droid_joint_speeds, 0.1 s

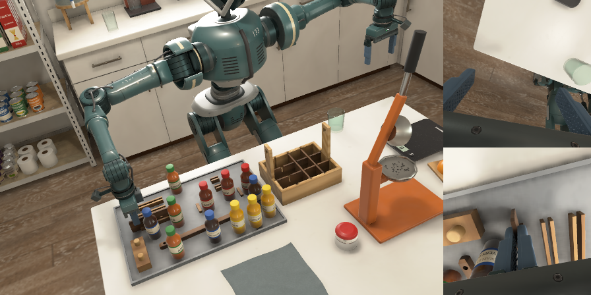R joints 111 94 -127 88 -91 74 94, 333 -589 806, 0 -1 -100, -99 16 0, 4. L joints 5 95 10 111 100 -102 23, 345 443 999, 0 0 -100, 0 -100 0, 110. Torso joints 334. Base. Camera 1293 -668 1720, -73 32 -61, 50 85 -15

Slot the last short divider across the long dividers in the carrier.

[0.01, 0.01, 0.03, 0.01, -0.01, 0.04, 0.00, 1.00, 0.00, 0.00, 0.00, 0.00, 0.00, 0.00, 0.00, 0.00, 0.000, 0.000, 0.000, 0.00]
